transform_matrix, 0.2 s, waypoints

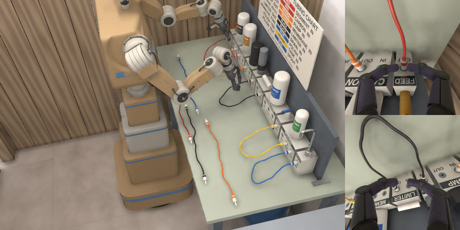R 511 -206 103, 42 -6 -91, 42 90 14, 18, tips 0 -17 130, 0 17 131. L 586 225 76, 36 -1 -93, 0 100 -1, 15, tips 0 17 129, 0 -14 129. Base. Camera -22 -1497 1428, 9 66 -74, 98 -21 -7
right matrix: -0.806 0.422 0.415 0.511 0.439 0.897 -0.058 -0.206 -0.397 0.135 -0.908 0.103; gripper: 0.018; thumb: 0.000 -0.017 0.130; index: 0.000 0.017 0.131
left matrix: -0.931 -0.002 0.365 0.586 -0.005 1.000 -0.006 0.225 -0.365 -0.007 -0.931 0.076; gripper: 0.015; thumb: 0.000 0.017 0.129; index: 0.000 -0.014 0.129
base: 0.000 0.000 0.000

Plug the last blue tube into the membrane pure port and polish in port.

right matrix: -0.806 0.422 0.415 0.511 0.439 0.896 -0.057 -0.206 -0.396 0.136 -0.908 0.103; thumb: 0.000 -0.018 0.129
left matrix: -0.918 -0.107 0.381 0.567 -0.111 0.994 0.010 0.218 -0.380 -0.033 -0.924 0.089; gripper: 0.016; thumb: 0.000 0.017 0.130; index: 0.000 -0.016 0.130
